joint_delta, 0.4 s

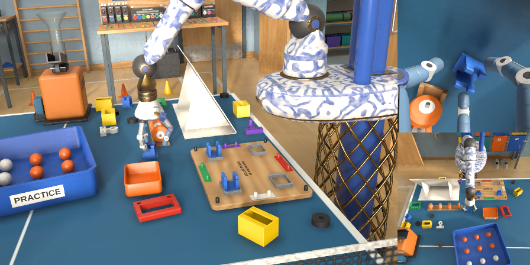R joints -6 58 -4 86 5 37 6, 583 32 48, 0 -1 -100, 100 -9 0, 62, tips 0 -39 147, 34 19 147, -33 19 147. Torso joints 591. Base. Camera 604 1261 566, -13 -92 -37, -99 16 -5

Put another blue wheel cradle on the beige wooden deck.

R501518502494501486499499t500500500i500500500m500500500 B500500500
